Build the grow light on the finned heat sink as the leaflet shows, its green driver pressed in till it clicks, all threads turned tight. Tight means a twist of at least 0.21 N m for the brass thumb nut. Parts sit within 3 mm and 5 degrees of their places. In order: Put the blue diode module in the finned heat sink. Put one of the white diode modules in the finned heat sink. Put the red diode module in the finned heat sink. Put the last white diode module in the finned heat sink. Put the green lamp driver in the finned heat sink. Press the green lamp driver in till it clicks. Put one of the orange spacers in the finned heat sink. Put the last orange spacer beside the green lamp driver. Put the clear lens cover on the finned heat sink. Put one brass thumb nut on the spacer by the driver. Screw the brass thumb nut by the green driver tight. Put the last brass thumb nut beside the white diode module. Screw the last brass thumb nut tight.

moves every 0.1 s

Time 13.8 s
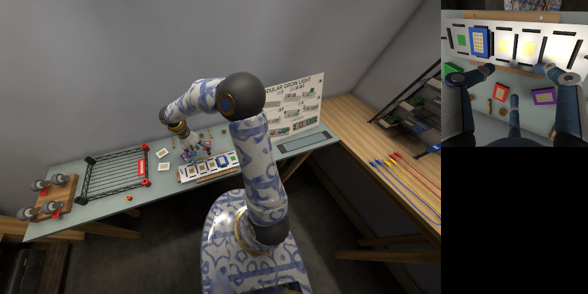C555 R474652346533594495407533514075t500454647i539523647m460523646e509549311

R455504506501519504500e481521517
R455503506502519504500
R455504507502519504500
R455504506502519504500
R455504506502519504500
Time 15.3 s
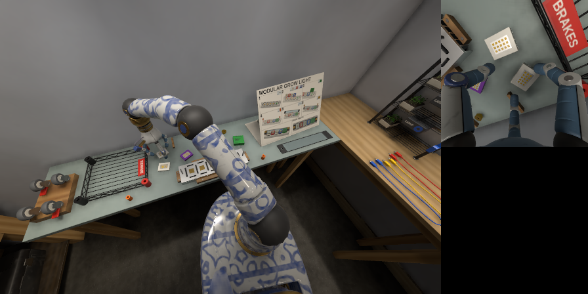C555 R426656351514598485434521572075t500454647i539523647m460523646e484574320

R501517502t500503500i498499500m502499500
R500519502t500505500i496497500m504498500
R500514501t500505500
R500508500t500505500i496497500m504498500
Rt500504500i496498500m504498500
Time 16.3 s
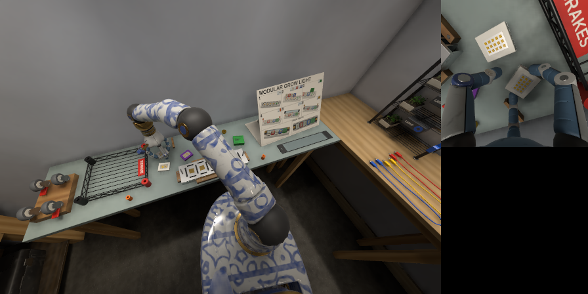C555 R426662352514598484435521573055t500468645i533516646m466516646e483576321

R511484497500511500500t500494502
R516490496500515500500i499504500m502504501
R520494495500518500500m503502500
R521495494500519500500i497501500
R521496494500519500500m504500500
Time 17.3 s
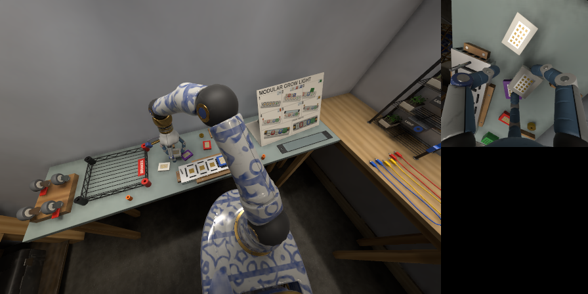C555 R445656347502598480488521597062t500463647i535521647m466520647e500556315

R520496494500519500500m505498499
R520496494500519500500i494498499
R521496494499518500500
R521496494499518500500i494498498m506498498
R521497494500519500500
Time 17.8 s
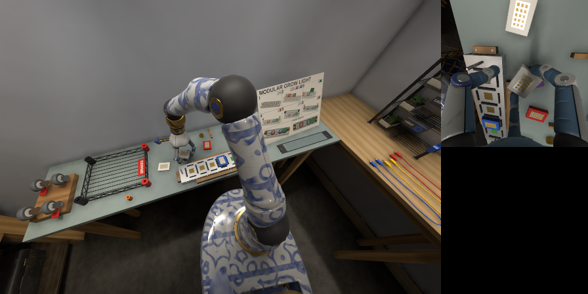C555 R456654343495598480522521595061t500463647i534520647m466519647e508548309

R520497494500519500500i494498498
R520496494500519500500
R521496494500518499500i493498499m506499499
R521496494500518499500
R520496494499519500500m507499499
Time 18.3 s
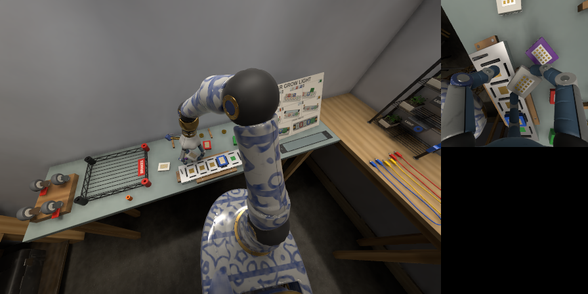C555 R466652340489598483553520582061t500463647i534519646m466519646e514541302

R520496494499519500500i493499499
R521496494500519500500
R521497494500518500500i492499499
R521497494500518500500m508500499
R520496494500519499500
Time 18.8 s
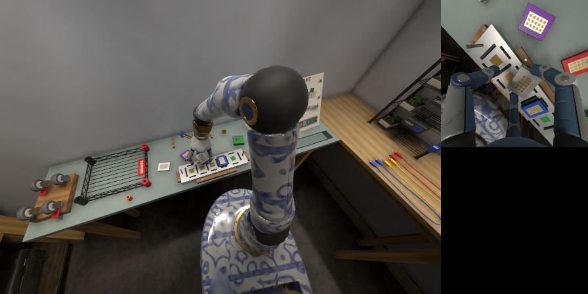C555 R477651337483598488578521559061t500463647i534519646m466519646e521537293

R520496494500519499500
R519497494500517500500
R517499495500515500500i491500499m509499499
R512503497500511500500
R508506498500507499500
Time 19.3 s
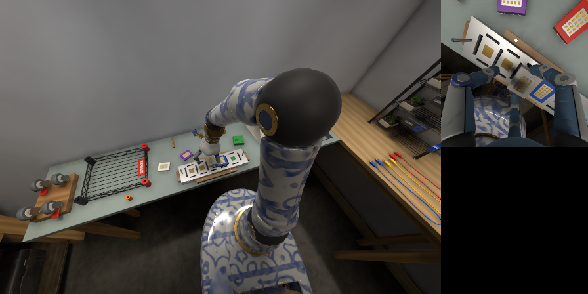C555 R485650335480598493592521534061t500463647i534519647m466520647e525534286

R504505499m509498498
R501501499500501500500
hold
Ri490498498m510498498
R500501500
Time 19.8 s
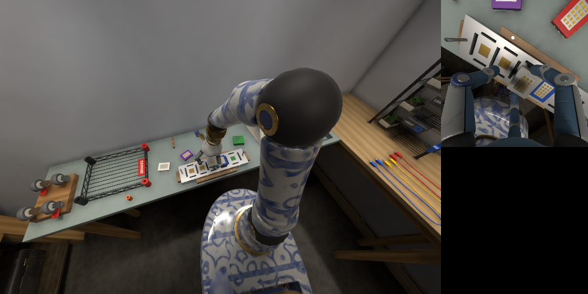C555 R487651335480598494593521531061t500463647i534520647m466520647e525534286

R499506499500499500500
R499511499500498500500
R499511499m510497498
R500509500t500497500i492499498m508499498
R500505500t500492500i496502499m503501499
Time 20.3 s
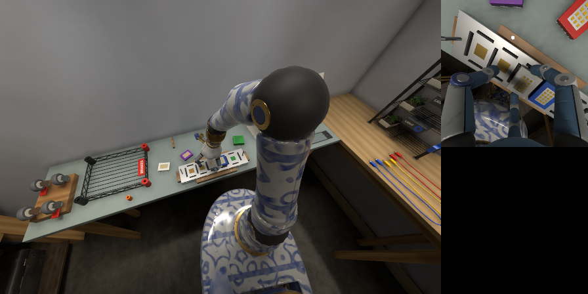C555 R486656334480598493592521533062t500461647i534520647m466519647e524535290

Rt500493500i497502499m502502499
Ri498502499m502503499
Ri499501499m501502499
Ri500501499
R500500500i500501499m500501499
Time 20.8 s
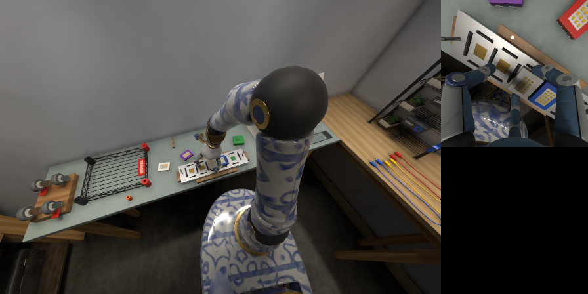C555 R486656334480598493592521533069t500455647i535522646m465522646e523535290

Ri501501499m499501500
Ri501501500
Ri502500500m498501500
Ri503500501m497500501
hold
Ri502500501
R500498501t500499500i502500500m498500500
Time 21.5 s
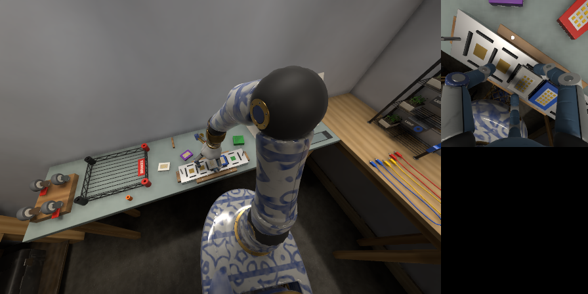C555 R486656334480598493592521533074t500455647i539523646m461523647e523535290

R499490505500501500500m499500500
R497483511500502500500t500499500i501500500
R493486525500505500500
R490492539500508500500
R488498548500510500500
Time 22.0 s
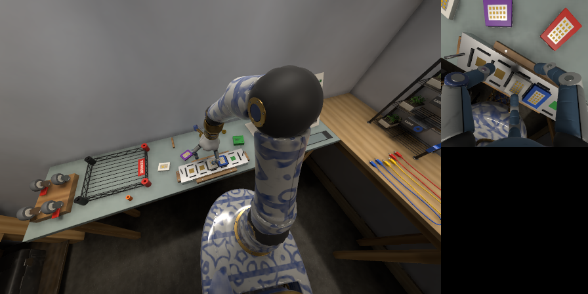C555 R483651344480598495594521527075t500454647i540523646m460523647e522536293

R487501551500511500500
R487504550500511500500e490518535
R488508544500510500500
R493512530501507501500
R496514515
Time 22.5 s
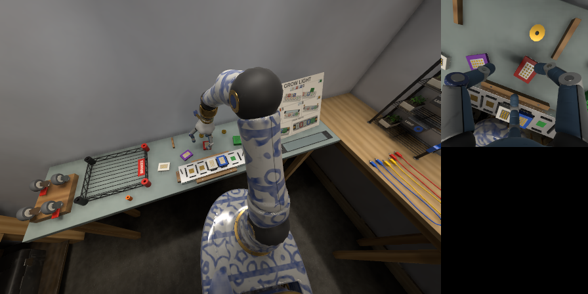C555 R478654367480598497597521510075t500454647i540523646m460523647e517545309

R498509505
hold
hold
hold
R501509500500498500500
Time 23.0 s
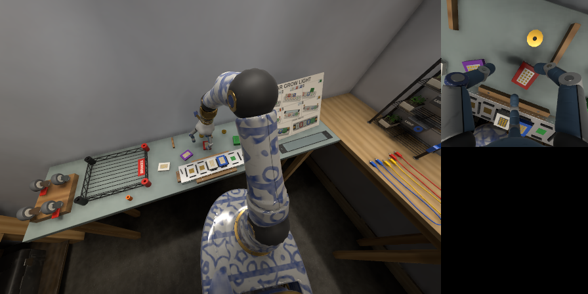C555 R477656369479598498597521510075t500454647i540523646m460523647e516546311

R501517500500496500500t500503500i498499500m502499500
R501518500t500505500i496498500m504497500
R501514500t500505500
R500508500t500505500i496498500m504497500
Ri496498500m504498500
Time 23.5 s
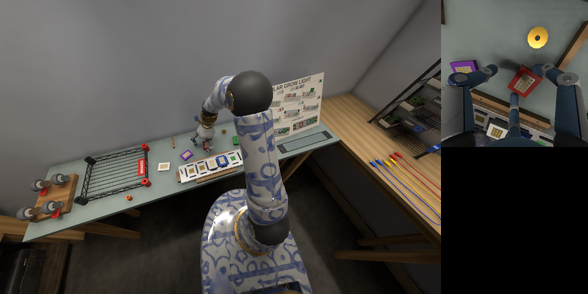C555 R477663369479598497597521513068t500459647i537521646m464521647e515549315

R500500500t500504499i496498499m504498499
Rt500506498i492495498m508496498
R500498499t500509498i488493497m512494497
R500491496500499500500
R499483491500498500500t500496502i498502501m501502501
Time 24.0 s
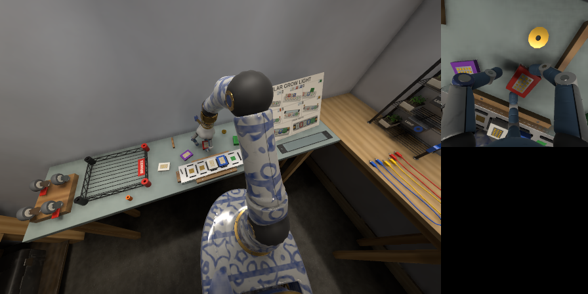C555 R477662368479598497597521513054t500469645i534516646m467516646e516548313

R498480480500497500500t500493502
R497481468500496500500i498504501m501504501
R497483459500494499500
R496484455499493499500i497501500m503501500
R495485454499493500500
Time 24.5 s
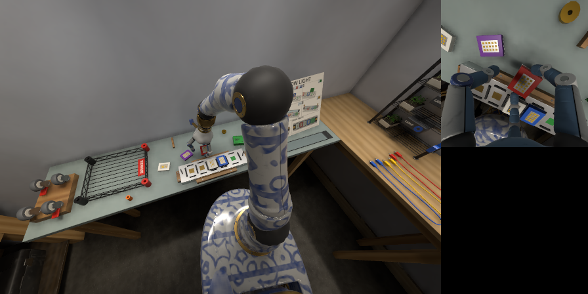C555 R476654354480598496596520521063t500462647i535520647m465520647e518539299

R495486454499494500500i496499499m504500499
R497489457499494500500
R497495463499494500500m504499499
R498503476m505499499
R498508488499498500500i496498499m505498499
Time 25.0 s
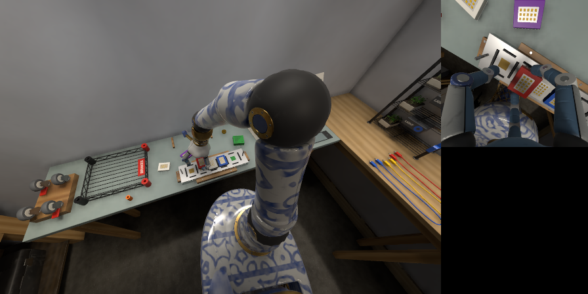C555 R474649331480598494593521531062t500462647i534520647m465521647e522534286

R499507495i495498499
hold
Rm506498498
hold
R500501501i494498499
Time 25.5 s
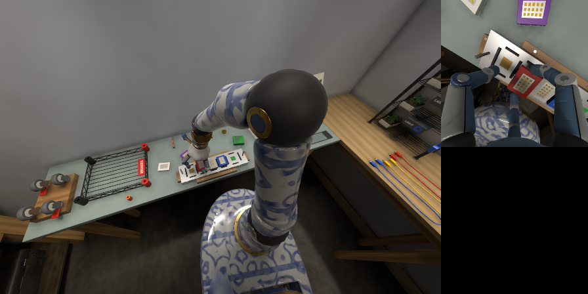C555 R474651330480598493593521531061t500462647i534519647m466519646e522534287

R500506501500501500500
R501511501500502500500m506499499
R501512500i493499499
R501510500t500497500i496501499m504500500
R500506500t500493500i500503499m499503500
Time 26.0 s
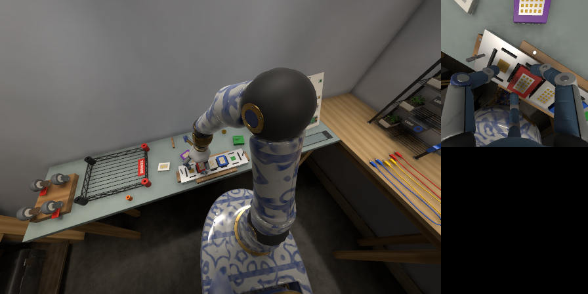C555 R474656330480598493593521530062t500462647i534519647m466519646e520536290

Ri501504499m499503500
Ri501503499m498503500
Ri501503500m498503500
Ri502501500m497502500
Ri503500501m497500500
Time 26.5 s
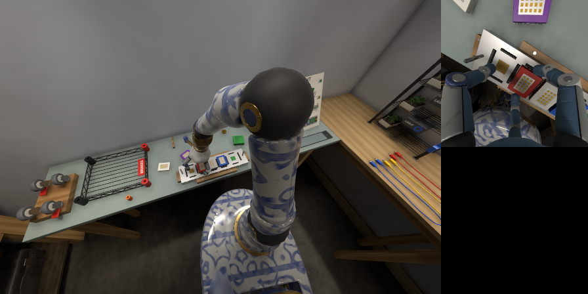C555 R474657330480598493593521530072t500456647i537523646m462523646e520536291

hold
hold
R500488500t500498500i502500500m498501500
R498477500500499500500m499501500
R493475500500494500500t500499500
R488480501500489500500
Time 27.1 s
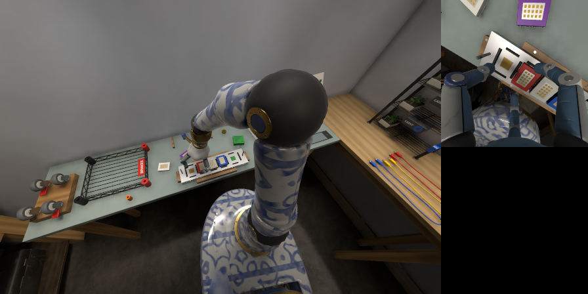C555 R473649330480598493592521533076t500454647i540523647m461523646e521534287

R483489501500485500500
R480498500500482500500
R478503500500481500500
R478504501500481500500
R479504501500481500500
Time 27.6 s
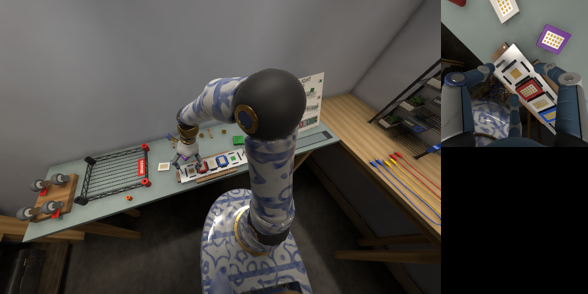C555 R463648330484598487577521560076t500454647i540523647m461523646e517537292

R479504501500481500500
R479504500500481500500
R478504500500482501500
R478504500500482501500
R479504501500481500500
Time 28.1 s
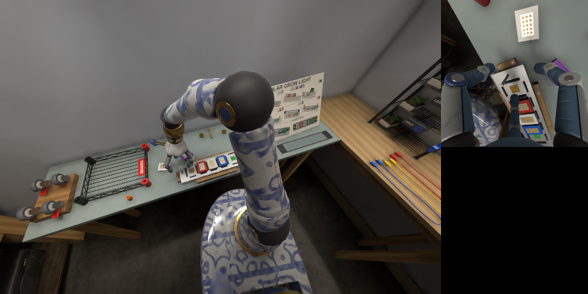C555 R453650330488598483555521581076t500454647i540523647m461523646e510542299

R479503500500481500500
R479503501500481500500
R479504500500481501500
R478505500500481501500
R479504500500482500500
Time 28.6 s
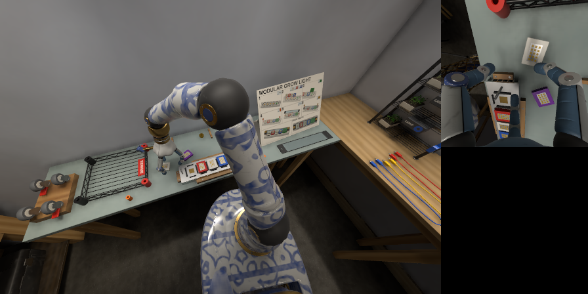C555 R441652331496598479520521596076t500454647i540523647m461523646e502548306

R479504500500482500500
R480504500500483500500
R482505500501484501500
R487508500501488501500
R492509500500493500500
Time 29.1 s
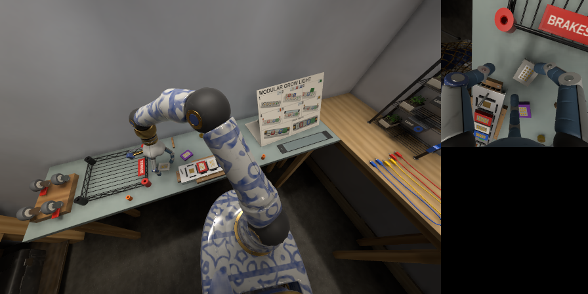C555 R432654331501598479493521598076t500454647i540523647m461523646e494556310

R496506500500497500500
hold
hold
hold
R501509501500501500500
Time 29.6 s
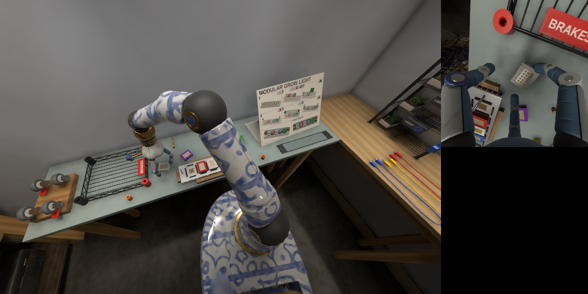C555 R430656331502598480489521597076t500454647i540523647m461523646e492557311

R501517501t500503500i497499500m502498500
R500518500500501500500t500505500i496498500m504497500
R500514500t500505500i496498500
R501508500t500505500i496497500m504498500
Rt500501500i499499500m501500500
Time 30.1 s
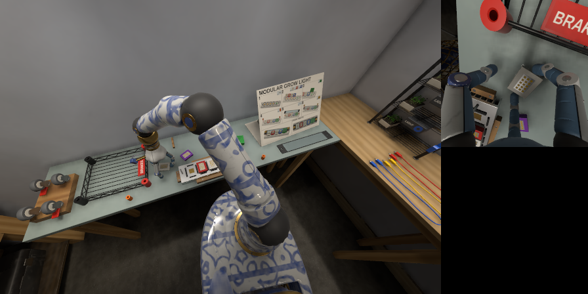C555 R430663331502598479491521597068t500459647i537521647m464521646e491560313

R500500500t500505499i494497499m505497499
Rt500508498i490495498m510494498
R500498500500501500500t500510498i488493497m512493497
R503490501500503500500
R506482502500506500500t500495501i499502500m501503500
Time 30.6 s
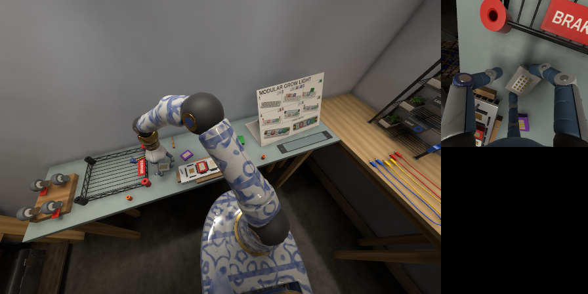C555 R431662331502598479492521598054t500469645i534516646m466516646e491559312

R511483504500511500500m501504501
R515488506500516500500i498504500m501505501
R517491508500519500500
R518492508500519500500i497502500m503501500
R518493507499519500500i497501500
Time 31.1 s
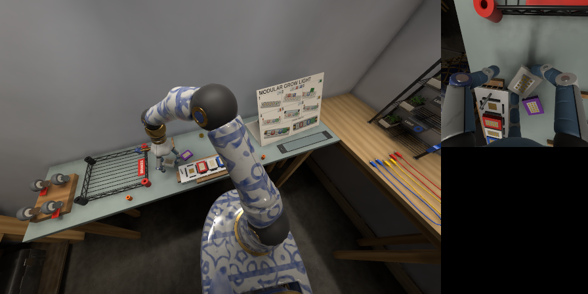C555 R438656334496598480520520596063t500462646i534520647m465521647e498552309

R518494507499520500500i496500500m504499499
R518494505500520500500
R518493503500519500500
R517493500500519500500i496498500m505498500
R516493498500519500500i495498500
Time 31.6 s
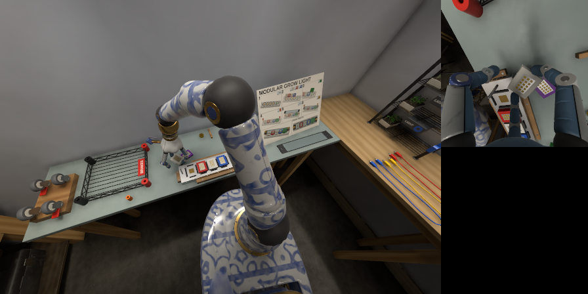C555 R447653336488598482552521583063t500462646i534521647m466520647e505546304

R516493494500519499500i495497499
R516493491500520499500m505498499
R515494489500520500500i494498499
R515493488500519500500
R515493487500519500500m506498499
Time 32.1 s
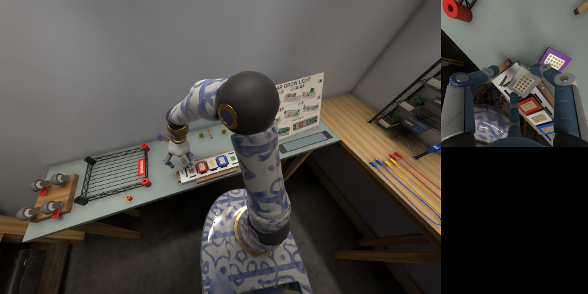C555 R455649332483598488578521559061t500462646i534519647m466519647e512539295

R515494487500519500500m506499498
R514496488500518500500i494499498
R512500489499516499500i493499498
R508506492499511499500m507499498
R505511496500506500500m507499499
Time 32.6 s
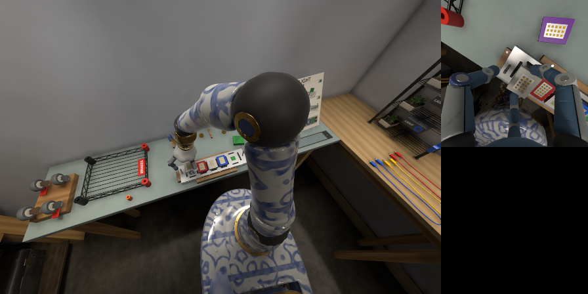C555 R461649326480598493592521533061t500462646i534519647m466519646e517535287

R502509498500503500500i493499499
hold
R500500500m508499499
Ri492499499
hold
Rm508499499
R500503500
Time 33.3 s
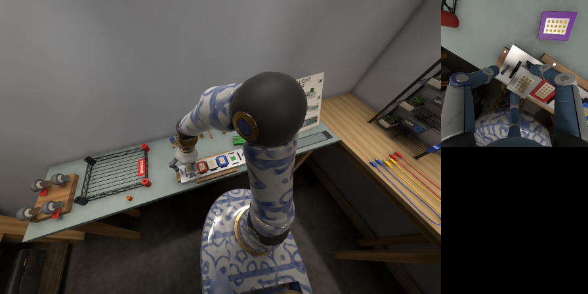C555 R462651326480598493593521531061t500462646i534519647m466519647e516536287

R501509500m509499499
R501512500i491499498
R501511500
R500507500t500494501i497502499m503502499
R500504500t500493501i499503499m502503499
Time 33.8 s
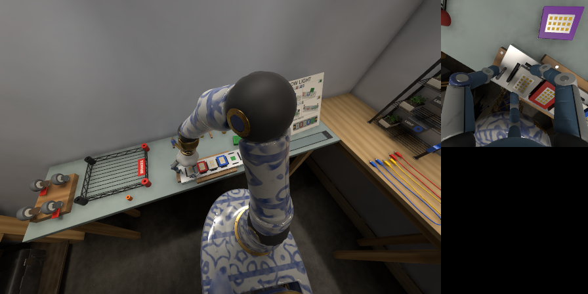C555 R462656326480598493593521531062t500461646i534519647m466519647e514537290

Rt500494500i500504499m501503499
Ri500503499m500503499
Ri500503500
Ri501502500m499502500
Rm498502500
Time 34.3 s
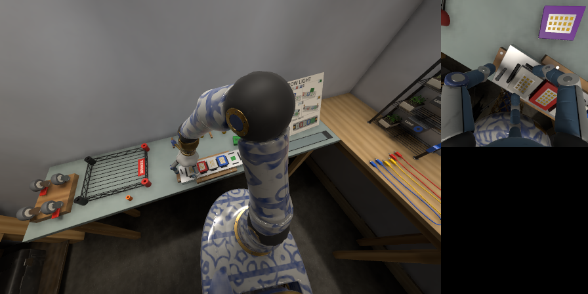C555 R462657326480598493593521531070t500455646i536523646m465523646e514537291

Ri502501500m498501500
Ri503499500m497500500
hold
Ri502499501m498499501
R500493500t500499500i502500501m498500501
R501481501
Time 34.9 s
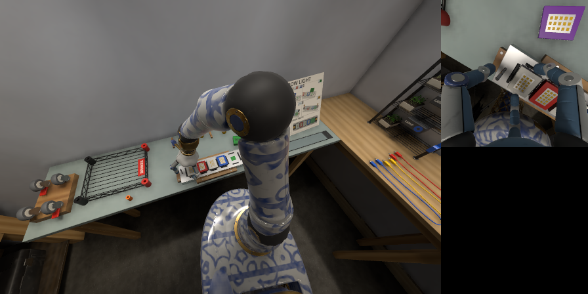C555 R462656326480598493593521531074t500455646i539523647m461523647e515537290

R505473504m499500500
R512472510500501500500
R522480519500502500500
R533491528500504500500
R540501533500504499500
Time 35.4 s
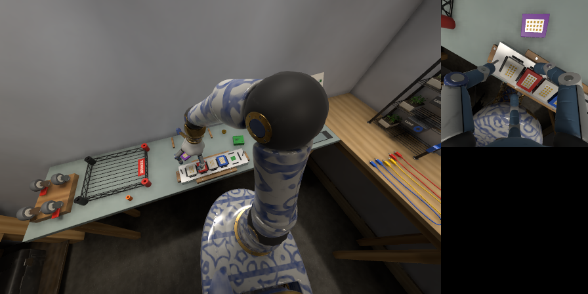C555 R471645334479598494594521528076t500454646i540523647m460523647e521534285

R543507536500505499500
R543509536500505500500
R543509536500505500500
R543509536500504499500
R542508536500505499500
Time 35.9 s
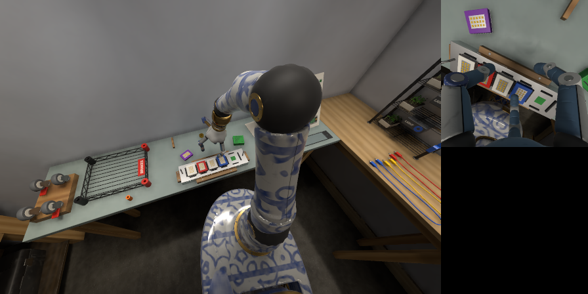C555 R491648351479598495595522521076t500454646i540523647m460523647e524537295

R542508536501505499500
R543509536501505499500e512511526
R542509535501504500500
R539508533500504500500
R532506527500504499500
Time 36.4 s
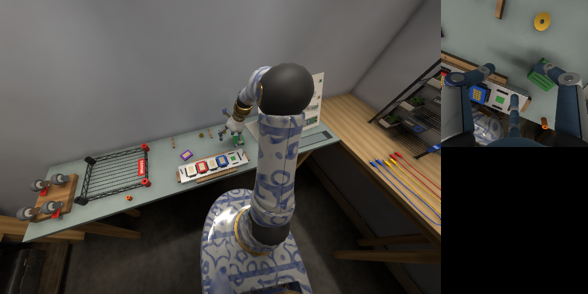C555 R513653369479598497597521513076t500454646i540523647m460523647e530543309

R523505519501503499500
R514503512
R506500505501501500500
hold
hold
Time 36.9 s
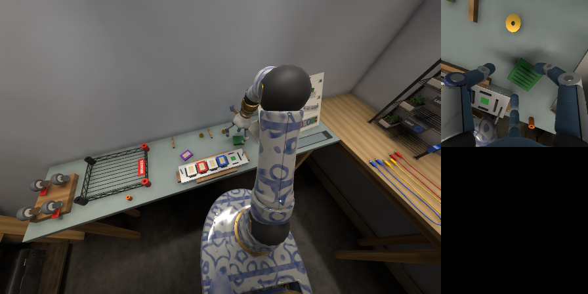C555 R522654377479598498597521509076t500454646i540523647m460523647e532545313

hold
R499509500500501500500
R499518500500502500500t500503500i497499500m502499500
R500520501500502500500t500505500i495498500m504497500
R500515500
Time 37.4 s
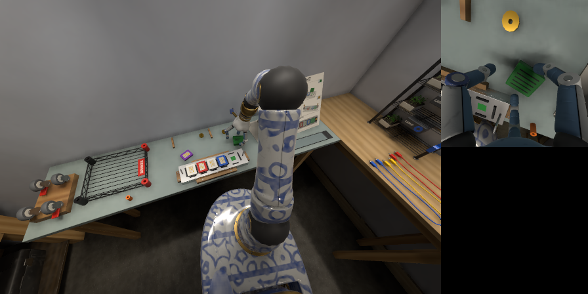C555 R521660377479598498598521507072t500457646i538522647m461522647e532547316

R500508499t500505500i496497500m504497500
Rt500504500i496497500m505498500
Ri496497499m504498499
Rt500506499i491495498m508496498
R499498499t500508498i488494497m512494497
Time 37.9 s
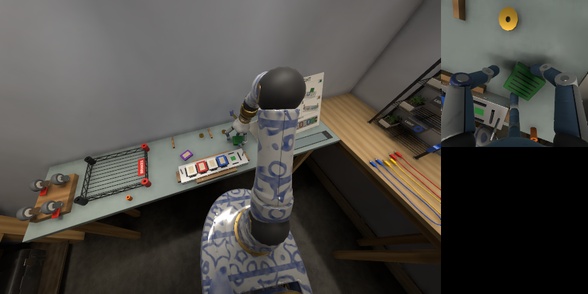C555 R521662377479598499598521507061t500463646i534519647m465519647e532548317

R496490496500499500500
R491481491500498500500t500497501i499502500m502501500
R481479480500495500500
R473481469500492500500i498504500m503503500
R475483458500490500500i497502500
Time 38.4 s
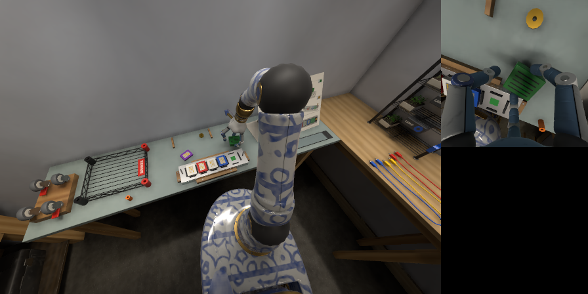C555 R514655369479598498597521514061t500464647i535519647m465519647e529542308

R484483452499490500500t500499500m504501500
R497485451499490500500i496500500
R506489455499491500500m504500500
R509496467499493500500i495499499
R507502479499496500500m505499499
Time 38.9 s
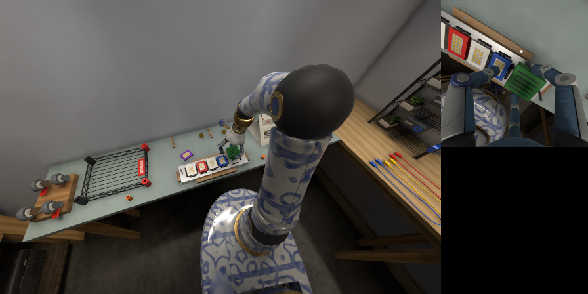C555 R512649346480598495593521529062t500463647i535521647m466521647e531534289

R503503491i494498499m505498499
R501501497m506498499
Ri494498499m506498499
Ri494498499
R501500500m507498499
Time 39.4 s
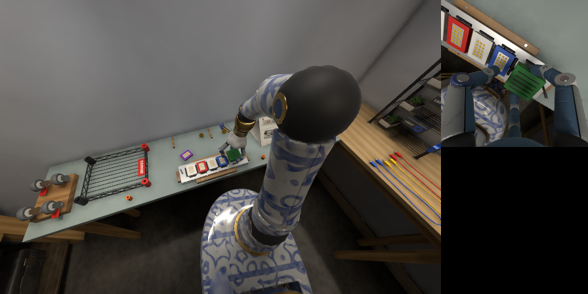C555 R513650343480598494593521530061t500463647i534520647m466520647e531534288

R499505500500499500500i493498499m507497499
R498511500m507497498
R498513501i492498498
R500510500t500497500i495499498m505500498
R500505500t500493500i499502499m501503499
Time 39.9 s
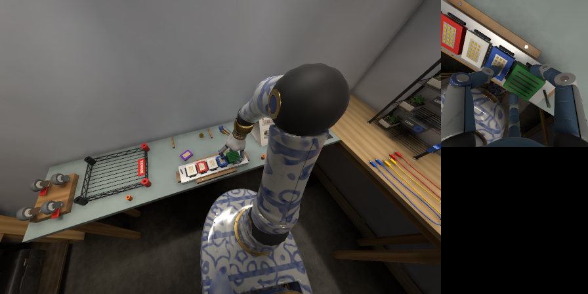C555 R512654344480598493593521531061t500462647i534519647m466518647e530535292

Ri500503499m500504499
Ri501503499m500503499
Rm499502499
Ri501501500m499502500
Ri502501500
Ri503500501m498500501
Rm498499501
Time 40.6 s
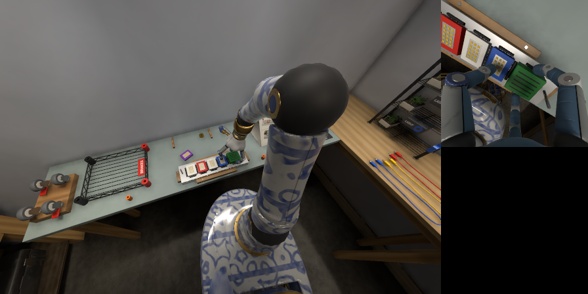C555 R512655344480598493593521531072t500456647i538522646m462523646e530535292

hold
hold
R501492500500500499500t500506500i495497500m505497500
R501484500t500511500i490494500m510494500
R502486500501500497500t500512500i490494500m510494500
R503494501502500495500t500512500i490494500m511494500
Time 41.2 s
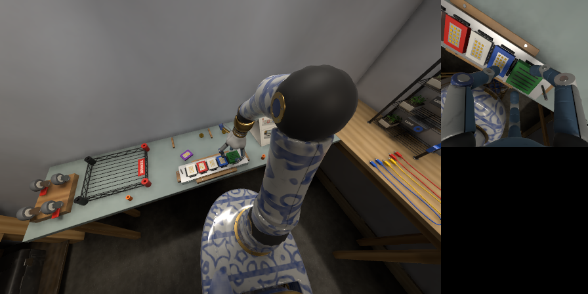C555 R513651344481598494593520531059t500463647i533519647m468519647e531534288

R503499502502500495500t500505500i496497500m504498500
R503500502502500495500t500504499i494497499m506497499
R503500501502500495500t500502500i498499500m502499500
R503501501502500495500t500504500i496498500m504497500
R504501501502500494500t500501500i498499500m502499500
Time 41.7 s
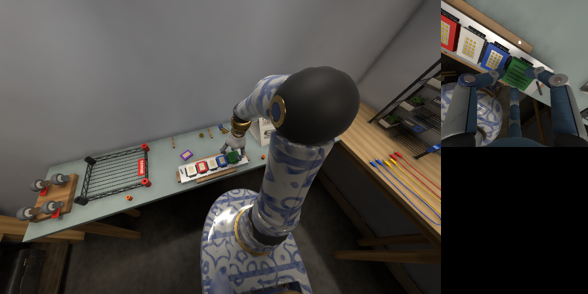C555 R515650345491600498594509532039t500473646i524514646m476514647e530534287

R503501501501500494500t500505499i493496498m507496498
R503500501501500495500t500501500i499500500m501499500
R503500501501500496500t500503499i496498498m504497498
R502500501501500497500t500499501i501501501m498501501
hold
